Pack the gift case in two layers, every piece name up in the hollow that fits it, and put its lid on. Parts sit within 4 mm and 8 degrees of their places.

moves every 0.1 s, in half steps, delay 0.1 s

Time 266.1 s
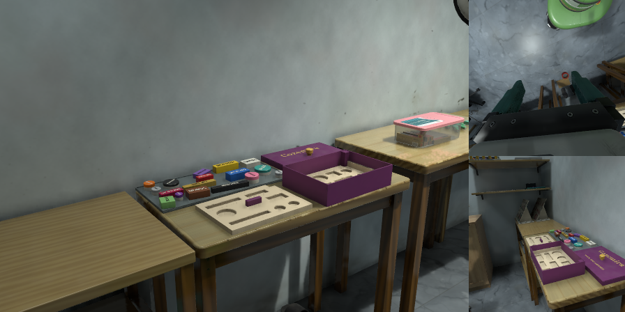C518 R676571459500600500406500465094e663544380

hold
B502501500
B506502500
B511503500
B517505500
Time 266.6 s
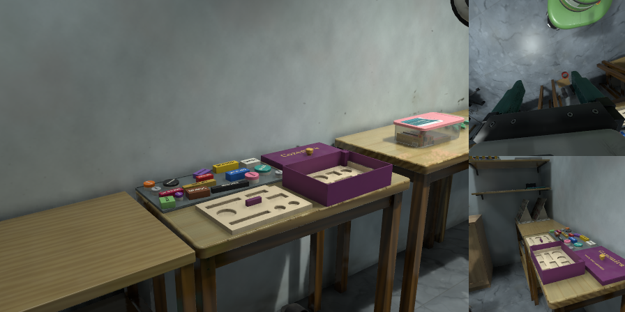C518 R675571460500600500406500465094e662544381

B523508500
B528509500
B532510500
B536512500
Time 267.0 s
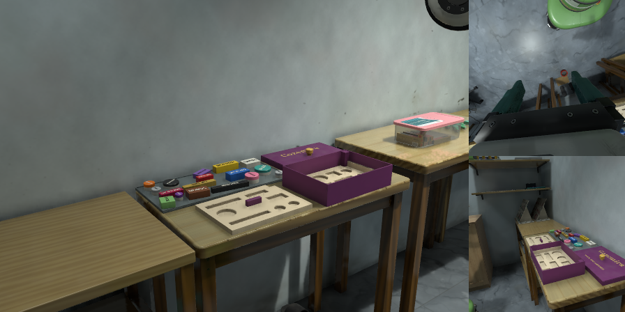C518 R667571471500600500407500465094e653544392

B540513500
B543514500
B545514500
B546515500
